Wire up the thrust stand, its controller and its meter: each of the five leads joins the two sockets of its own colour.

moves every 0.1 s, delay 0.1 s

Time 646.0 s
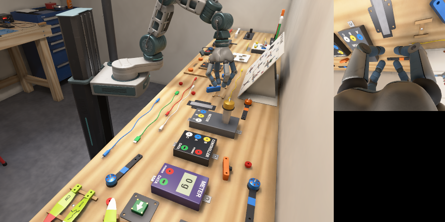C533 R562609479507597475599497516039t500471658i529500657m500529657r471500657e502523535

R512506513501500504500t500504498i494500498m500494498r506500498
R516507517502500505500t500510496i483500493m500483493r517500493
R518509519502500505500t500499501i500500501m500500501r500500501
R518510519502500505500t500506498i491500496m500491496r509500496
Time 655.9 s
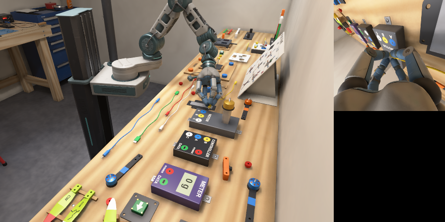C533 R543621456496562421598518509011t500487656i517500658m500517658r488500655e513530537

R466506496497500489500m500497500
R474508497498500492500i497500499e489499496
R486510498499500496500i496500498m500495498e497505497
R497510499t500495500i500500498m500500498r495500501e503508498
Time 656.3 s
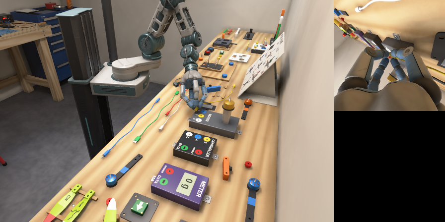C533 R528624454507557418600501509013t500485657i518500659m500518659r485500657e505528535

R502507499i501500498m500501498e505506498
R502504499500500500500i501500498r496500500
Rm500501498
R501501500499501501500i501500499m500501499
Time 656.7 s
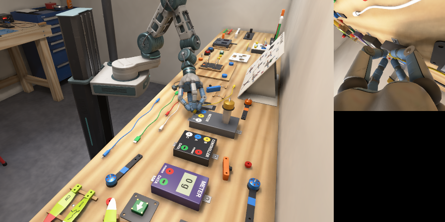C533 R528627454507557418600501509019t500481657i519500657m500519657r481500658e507529534

R502502501496503502500
R503503502493505503500i501500500
R503503502492506503500
R502503502493505503500i501500501
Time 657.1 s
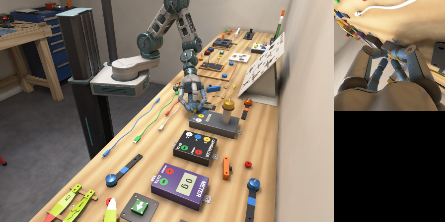C533 R529627454502552415600504505020t500480657i519500656m500520656r480500657e512533535

R501502501496503502500
Ri501500501m500500501
Ri501500501m500499501
Ri501500501
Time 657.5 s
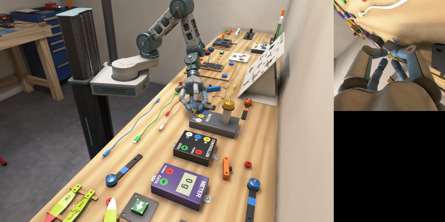C533 R529628454497547412600506500022t500480657i520500657m500521657r480500657e517538537

Ri501500501
R500501500
hold
R501502500t500505500i495500500r505500500
hold
